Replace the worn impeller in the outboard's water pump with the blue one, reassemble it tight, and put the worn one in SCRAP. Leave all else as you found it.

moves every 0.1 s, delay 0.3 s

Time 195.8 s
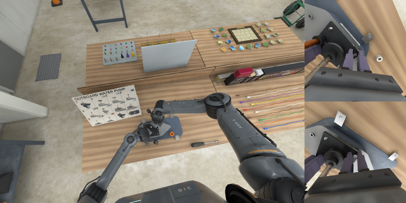C569 R509725288497600496555505583017e573614289 L490725265503600503438505422017e437651194 E488569

R500501500500501500500 L500500500
R500501500500507500500 L500500500501507500500
R500501500499517499497 L500500500501517501497
R500501500499534498500 L500500500501534502500e492499515
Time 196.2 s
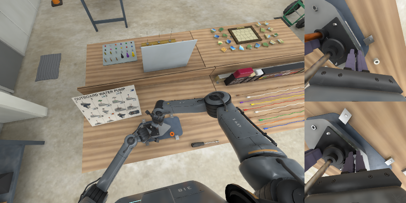C569 R509724288496600496546505589009e573613289 L490725265503600504447505416010e437651193 E488569

R500501500498550498500 L500500500502550502500
R500500500498557498500 L500500500502557502500
R500500500498558498500 L500500500502558502500e484494531
R500500499498558498500 L500500501502558503500
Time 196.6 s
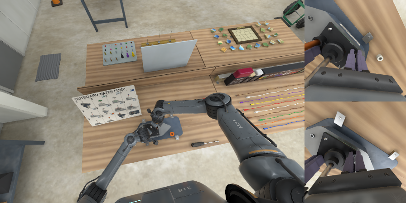C569 R509724288497600496568505573009e574615288 L490725265503600504425505434009e435651196 E488569

R500500499498558497500 L500500501502558503500
R500500499498558497500 L500499501502557503500
R500500499498557498500 L500499501503557502500
R499500499498557498500 L500499501503558502500e483483535
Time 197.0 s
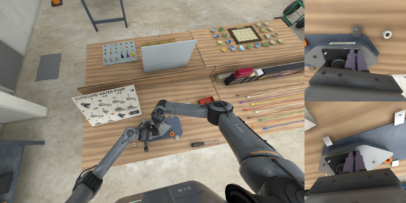C569 R509724288496600496600503495009e578622281 L490725265503600504401503514009e429648209 E488569

R499500499497558498500 L500499500502558503500
R499500499497558498500 L500499500502558503500
R499500499498558498500e498512485 L500499500503558502500
R499500499498557497500 L500499500503557502500
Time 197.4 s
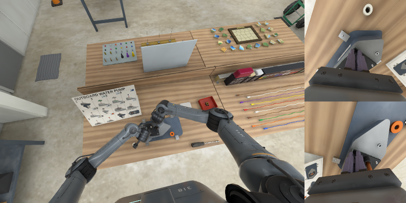C569 R509724288497600497560499420009e580629274 L490725265504600504447499585009e422642223 E488569

R499500499497557498500 L500499500502557503500
R499500499497558498500 L500499500502558503500
R499500499498557498500 L500499500503557503500
R499500499498557498500 L500499500503557503500
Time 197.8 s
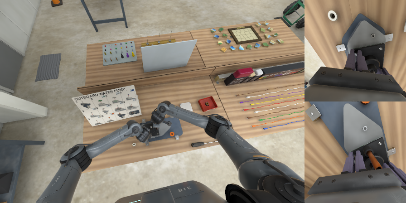C569 R509724288497600497477496403009e579635267 L490725265504600504532495595009e419635236 E488569

R499500499498555498500 L500499500502555502500e503480525
R499500499498541498500 L500499500501541502500
R499500499498524499508 L500499500501524501508
R499500499499512500500 L500499500501512501500
